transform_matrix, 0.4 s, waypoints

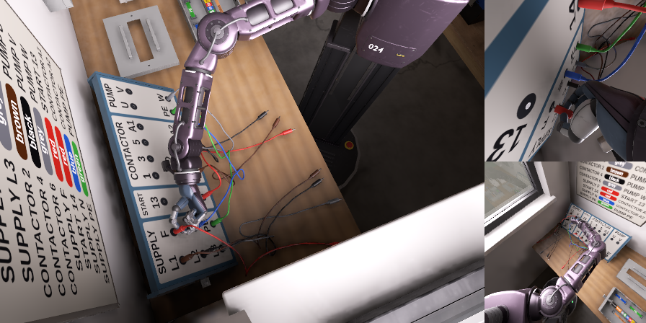R 689 -345 173, 99 -13 1, 11 81 -58, 1, tips 14 31 90, 15 50 92, 5 38 53, -9 36 47, -18 36 43. Base. Camera 750 -201 958, -33 -7 -94, -32 95 4
matrix: -0.070 0.110 0.991 0.689 -0.576 0.807 -0.130 -0.345 -0.815 -0.580 0.006 0.173; gripper: 0.001; thumb: 0.014 0.031 0.090; index: 0.015 0.050 0.092; middle: 0.005 0.038 0.053; ring: -0.009 0.036 0.047; little: -0.018 0.036 0.043
base: 0.000 0.000 0.000

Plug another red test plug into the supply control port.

matrix: -0.111 0.110 0.988 0.694 -0.571 0.807 -0.154 -0.359 -0.814 -0.581 -0.026 0.166; gripper: 0.000; thumb: 0.019 0.055 0.071; index: 0.022 0.024 0.069; middle: 0.005 0.038 0.052
base: 0.000 0.000 0.001
